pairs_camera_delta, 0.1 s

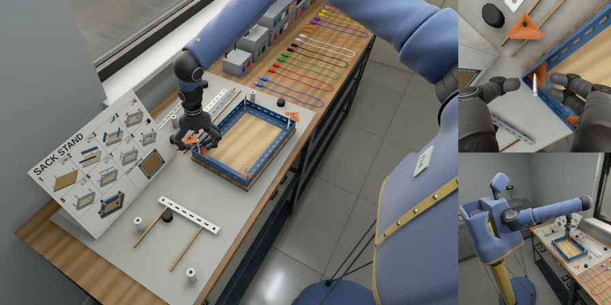R -114 -21 1202, 2 64 77, 98 -16 11, 49, tips 0 -36 160, 15 35 162, -15 35 162. Base. Camera 987, -2 -64 -77

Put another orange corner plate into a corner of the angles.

position x=-5 y=-13 z=+2 rotation rx=-0.3 ry=-6.4 rz=-7.7 grip=-2 thumb thumb_x=+0 thumb_y=+2 thumb_z=+0 index index_x=+0 index_y=-1 index_z=+0 middle middle_x=+0 middle_y=-2 middle_z=+0 | base forward=+0 left=+0 turn_left=+0.0
